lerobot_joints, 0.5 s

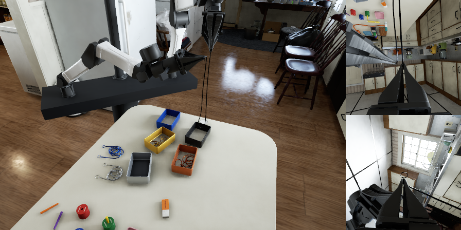R joints 41 56 52 -43 72 -87, 596 177 392, 45 80 40, 27 30 -91, 2. L joints -1 16 56 45 63 -12, 554 238 403, 80 -44 -40, 48 88 -2, 2. Camera 1220 -210 679, -74 33 -59, 40 92 2
{"right_j1.pos": 40.7, "right_j2.pos": 55.8, "right_j3.pos": 52.2, "right_j4.pos": -42.6, "right_j5.pos": 71.7, "right_j6.pos": -86.8, "right_grip.pos": 3, "left_j1.pos": -0.9, "left_j2.pos": 15.9, "left_j3.pos": 56.4, "left_j4.pos": 44.7, "left_j5.pos": 62.8, "left_j6.pos": -12.0, "left_grip.pos": 3}

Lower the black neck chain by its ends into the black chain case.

{"right_j1.pos": 40.8, "right_j2.pos": 57.5, "right_j3.pos": 50.8, "right_j4.pos": -44.3, "right_j5.pos": 71.7, "right_j6.pos": -87.6, "right_grip.pos": 0, "left_j1.pos": -1.2, "left_j2.pos": 16.0, "left_j3.pos": 56.3, "left_j4.pos": 44.7, "left_j5.pos": 62.8, "left_j6.pos": -11.3, "left_grip.pos": 0}
